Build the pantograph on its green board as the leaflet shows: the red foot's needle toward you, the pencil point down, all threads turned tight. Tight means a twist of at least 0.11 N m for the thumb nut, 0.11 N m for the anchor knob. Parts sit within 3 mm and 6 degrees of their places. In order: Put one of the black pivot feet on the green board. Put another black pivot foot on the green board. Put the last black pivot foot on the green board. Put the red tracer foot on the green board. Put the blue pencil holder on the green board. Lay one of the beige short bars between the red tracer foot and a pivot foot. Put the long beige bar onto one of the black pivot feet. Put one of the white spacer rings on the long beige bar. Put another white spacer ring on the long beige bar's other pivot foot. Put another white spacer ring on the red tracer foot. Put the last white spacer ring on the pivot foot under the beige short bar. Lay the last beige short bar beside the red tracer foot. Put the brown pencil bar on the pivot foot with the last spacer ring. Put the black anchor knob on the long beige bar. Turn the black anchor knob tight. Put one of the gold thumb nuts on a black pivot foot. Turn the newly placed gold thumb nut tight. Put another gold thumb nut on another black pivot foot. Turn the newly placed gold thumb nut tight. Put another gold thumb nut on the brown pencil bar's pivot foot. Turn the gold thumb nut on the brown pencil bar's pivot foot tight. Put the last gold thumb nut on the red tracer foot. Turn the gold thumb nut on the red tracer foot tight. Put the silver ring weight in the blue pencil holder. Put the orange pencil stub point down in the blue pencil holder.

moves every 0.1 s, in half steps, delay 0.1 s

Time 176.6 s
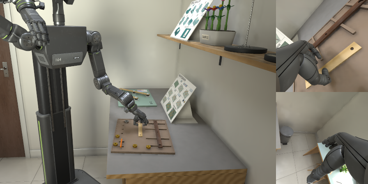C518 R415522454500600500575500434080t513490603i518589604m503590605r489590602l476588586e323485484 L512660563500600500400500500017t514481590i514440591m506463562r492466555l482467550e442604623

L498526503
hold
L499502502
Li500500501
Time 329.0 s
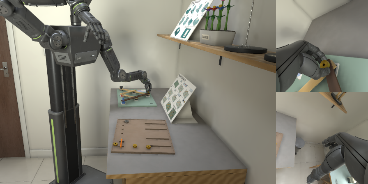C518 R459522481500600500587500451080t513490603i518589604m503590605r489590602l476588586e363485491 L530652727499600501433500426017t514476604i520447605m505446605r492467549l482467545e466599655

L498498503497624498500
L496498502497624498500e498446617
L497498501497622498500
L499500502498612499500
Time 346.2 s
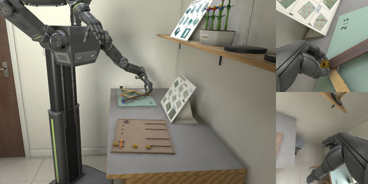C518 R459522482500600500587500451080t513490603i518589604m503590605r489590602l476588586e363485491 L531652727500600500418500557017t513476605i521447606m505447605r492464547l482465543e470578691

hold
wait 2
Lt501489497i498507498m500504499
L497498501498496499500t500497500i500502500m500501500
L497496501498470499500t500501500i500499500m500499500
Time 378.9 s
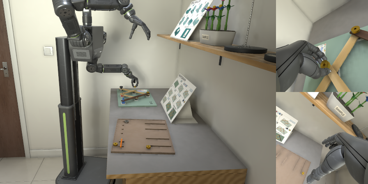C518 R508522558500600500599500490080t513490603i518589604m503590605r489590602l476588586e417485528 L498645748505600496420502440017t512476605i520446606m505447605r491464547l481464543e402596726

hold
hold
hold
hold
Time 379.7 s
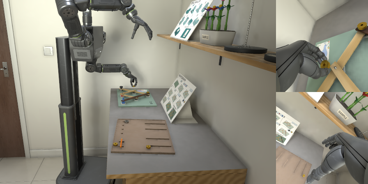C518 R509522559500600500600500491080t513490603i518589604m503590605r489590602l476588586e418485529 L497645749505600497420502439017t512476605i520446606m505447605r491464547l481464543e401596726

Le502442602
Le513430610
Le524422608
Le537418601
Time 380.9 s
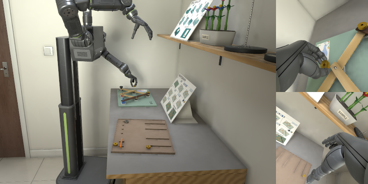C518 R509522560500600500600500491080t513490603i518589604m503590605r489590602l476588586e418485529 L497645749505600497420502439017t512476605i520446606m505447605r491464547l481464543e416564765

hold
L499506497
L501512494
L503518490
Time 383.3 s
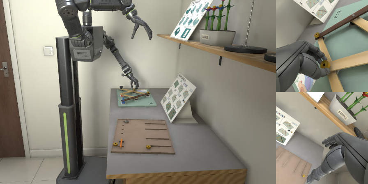C518 R509522560500600500600500491080t513490603i518589604m503590605r489590602l476588586e418485529 L499651747501600495412503547017t512476604i520446606m505447605r491464547l481464543e437548771

L497500501502588501500
L498500499500590500500
L500500500500590500500
L500500500500590500500
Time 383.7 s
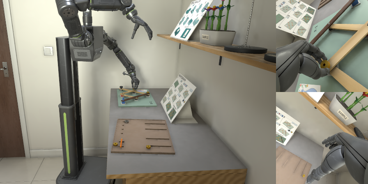C518 R509522560500600500600500491080t513490603i518589604m503590605r489590602l476588586e418485529 L498651747497600496454502589017t512476604i520446606m505447605r491464547l481464543e444553767

L500500500502590501500
L500500500502588501500t500485496e557528467
L501500498502584501500
L501500498500578500500
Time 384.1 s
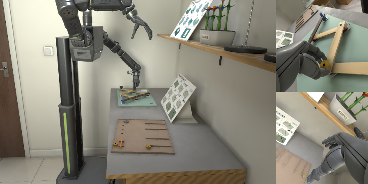C518 R509522560500600500600500491080t513490603i518589604m503590605r489590602l476588586e418485529 L498651747495600498501502600017t512476604i520446606m505447605r491464547l481464543e451558764

L501500498500558500500
hold
L498500499
hold
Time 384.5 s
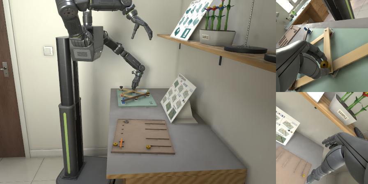C518 R509522559500600500600500491080t513490603i518589604m503590605r489590602l476588586e418485529 L498651747494600500538503592017t511476604i520446606m505447605r491464547l481464543e458560759

hold
Lt501486496i499509497
L500500500501494498500t501494499i499504499m500502500
L498498499501468494500t500501500i500499500m500499500
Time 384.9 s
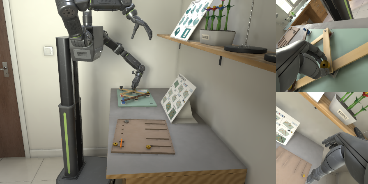C518 R509522560500600500600500491080t513490603i518589604m503590605r489590602l476588586e418485529 L498651747494600500538502592017t511476604i520446606m505447605r491464547l481464543e458560759

L497498501502434489500t500501500
L495498501502402489500t500502500i500498500m500498500
L495498501501380494500t500502500i500498500m500498500
L495498501501370498500t500504500i500496500m500496500
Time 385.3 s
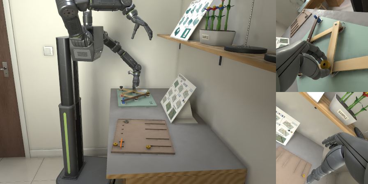C518 R509522560500600500600500491080t513490603i518589604m503590605r489590602l476588586e418485529 L498651747499600500497500600021t511478605i520444606m505444605r491464547l481464543e451556764

L495498501500368500500t501505500i500494500m500493500r500502502l501502502
L496498502500384500500r500501503l501503503
L497498501500402500500t501502500i500498499m500498500r500502506l500501503
L497498501501414498500l500501502
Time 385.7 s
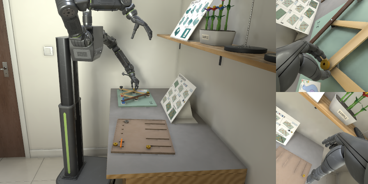C518 R509522560500600500600500491080t513490603i518589604m503590605r489590602l476588586e418485529 L498651747499600500429499571032t512483605i520438606m505438605r491465550l482467545e441548770

L498498499501420498500r500500502
L496498500500420500500r500500502l500500501
L497498498498418499500l501500501
L498498499499404497500l501500501
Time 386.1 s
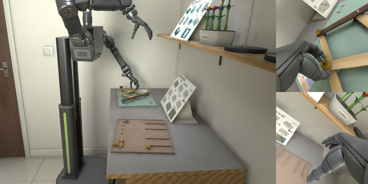C518 R509522560500600500600500491080t513490603i518589604m503590605r489590602l476588586e418485529 L498651747499600500404499527032t512483605i520439605m505439605r491466553l482467547e435547771

L499500497501386498500r500500502l501500501
L499500497501372498500l500500501
L499500497500368500500r500500501l500500501
L499500497500374500500l500500502
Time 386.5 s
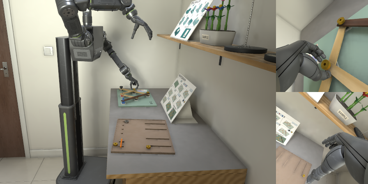C518 R509522560500600500600500491080t513490603i518589604m503590605r489590602l476588586e418485529 L498651747500600500409500458032t512483605i520439605m505439605r492466555l482467548e430555769

L499500497500386500500e502594450
L499500497502420501500
L500500496503458499500
L501500498
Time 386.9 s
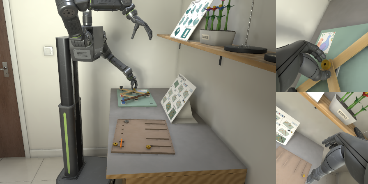C518 R509522559500600500600500491080t513490603i518589604m503590605r489590602l476588586e418485529 L498651747500600499453499412032t512483605i520439605m505439605r492466556l482467550e429572761

hold
hold
Lt501498500i500501500m501501500
Lt501494500i500504500m501505500
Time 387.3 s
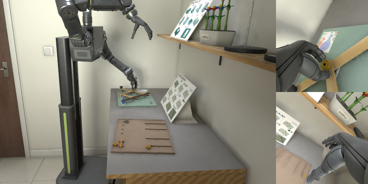C518 R509522560500600500600500491080t513490603i518589604m503590605r489590602l476588586e418485529 L498651747500600500454500411032t512483605i520439605m505439605r492466556l482467550e429573760

L500498500500502500500
Lt500495500i500504500m500505500
Lt500495500i500504500m500505500
Lt500501500i500504500m500505500
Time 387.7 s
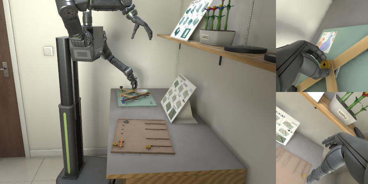C518 R509522560500600500600500491080t513490603i518589604m503590605r489590602l476588586e418485529 L498651747500600500453500412021t513478605i520444605m506444605r492466556l482467550e429573760

L498500499i500504501m499500500
L498500499500506500500t500497499i500499500m500501499
L497502498500532500500t500490498i499501500m500503499r500500499l500500499
L496502500500562500500t501486497i499504498m500506498r500500497l501500498
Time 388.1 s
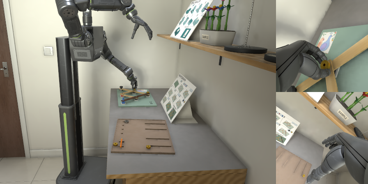C518 R509522560500600500600500491080t513490603i518589604m503590605r489590602l476588586e418485529 L498651747500600500448500415020t513477604i520445605m505445605r492466555l482467550e429571761

L497500501500592500500t500492499i499504499m500504499
L497500501500610500500t500492498m500505498l501500498
L499500502498620499500t499490498i499504499m500506498r500500498l500500498
L499500502498622499500t499488497i499505499r500500498
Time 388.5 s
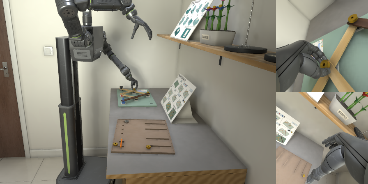C518 R509522559500600500600500491080t513490603i518589604m503590605r489590602l476588586e418485529 L498651747500600501412500453018t514476605i520445605m505446605r492466553l483467548e428562767

L498500503500622500500t499487496m499507497r500500498l500500498
L496500502499622502500t500485495i500506498r500500498
L498500503500614500500m500507497r500500498l501499498
L500498504500604500500r500500498e552474498
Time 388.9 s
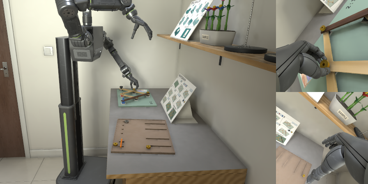C518 R509522559500600500600500491080t513490603i518589604m503590605r489590602l476588586e418485529 L498652747500600500406500534017t514476604i520446605m505446605r492467550l482467545e435549771

L498498503500602500500t499486496r500499498l500499498
L496500502499608502500
L497500501499616502500
L500500500500622500500
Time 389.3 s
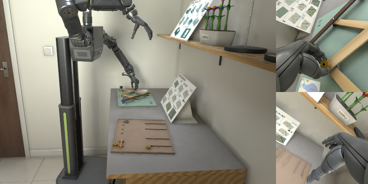C518 R509522560500600500600500491080t513490603i518589604m503590605r489590602l476588586e418485529 L498652747501600500439500579017t514476604i520446605m505446605r492466548l482466543e441548770

L500498500502622501500r500499499l500499499
L501498498502622501500
L501500498502618501500
L501500498500612500500
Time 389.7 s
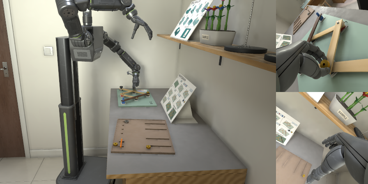C518 R509522560500600500600500491080t513490603i518589604m503590605r489590602l476588586e418485529 L498652747501600500509500600017t514476604i521446605m506446605r492465547l482465542e449556765

L501500498500590500500
L501498498500554500500
hold
Lt497488497i499504499m499507498r499499499
